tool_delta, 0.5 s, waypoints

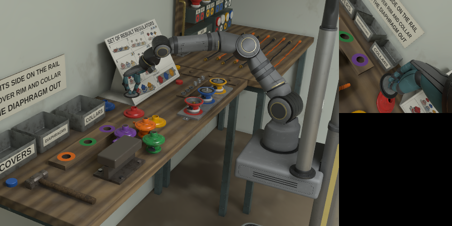R -116 719 1715, -1 100 0, -96 -1 28, 2, tips 12 32 104, 20 44 105, 5 50 105. Base. Camera 850, 2 42 91, 100 -4 0

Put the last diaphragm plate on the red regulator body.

R417395515501500490498t502515494i499495498m499490495 B500500500
